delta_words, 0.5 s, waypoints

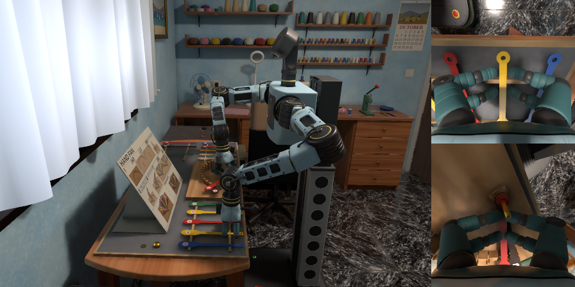R 53 621 1313, 12 99 -8, 83 -14 -53, 1, tips 19 -9 108, 19 9 108, -19 10 108, -19 -9 108. L 54 654 916, 0 100 0, -3 0 -100, 14, tips 19 15 109, 19 -15 109, -19 -15 109, -19 15 109. Base. Camera 662, 0 32 95, 100 -1 0

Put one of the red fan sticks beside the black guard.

R right 0 tipaway 0 open 1t500499500i500501500m500501500r500499499 L up 1 tipaway 0 close 10t500495500i500505500m500505500r500495500 B500500500
